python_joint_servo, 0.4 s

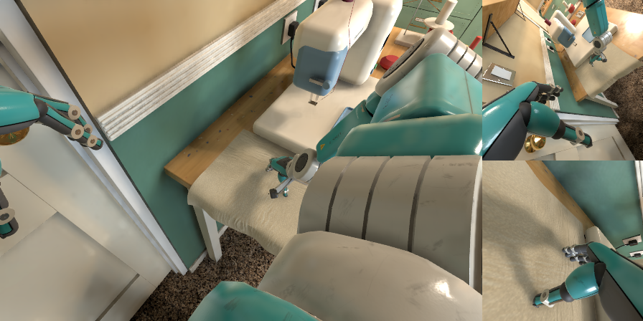R joints -32 88 -33 104 -23 -35 136, 193 -373 769, 2 -1 -100, 87 -49 2, 63, tips 10 -7 81, 13 70 82, 3 69 83, -9 70 81, -19 68 68. L joints 92 12 -53 115 87 -91 26, 247 -67 1109, 0 0 -100, -26 97 0, 63, tips 10 8 81, 14 -69 82, 3 -70 83, -8 -70 80, -19 -69 68. Torso joints 373. Head -55 52. Camera 80 -63 1257, 35 -50 -79, -82 -57 0
right.servo_j([-0.556, 1.536, -0.571, 1.817, -0.406, -0.614, 2.374])
right.gripper.move(0.063)
right.move_thumb(0.010, -0.007, 0.081)
right.move_index(0.013, 0.070, 0.082)
right.move_middle(0.003, 0.069, 0.083)
right.move_ring(-0.009, 0.070, 0.081)
right.move_little(-0.019, 0.068, 0.068)
left.servo_j([1.614, 0.218, -0.931, 2.004, 1.516, -1.581, 0.449])
left.gripper.move(0.063)
left.move_thumb(0.010, 0.008, 0.081)
left.move_index(0.014, -0.069, 0.082)
left.move_middle(0.003, -0.070, 0.083)
left.move_ring(-0.008, -0.070, 0.080)
left.move_little(-0.019, -0.069, 0.068)
torso.move(0.373)
head.move(-0.960, 0.908)

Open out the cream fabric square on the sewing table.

right.servo_j([-0.570, 1.562, -0.572, 1.763, -0.521, -0.533, 2.457])
right.move_thumb(0.011, -0.007, 0.082)
right.move_middle(0.002, 0.068, 0.083)
left.servo_j([1.614, 0.216, -0.932, 2.002, 1.516, -1.581, 0.448])
head.move(-0.962, 0.905)
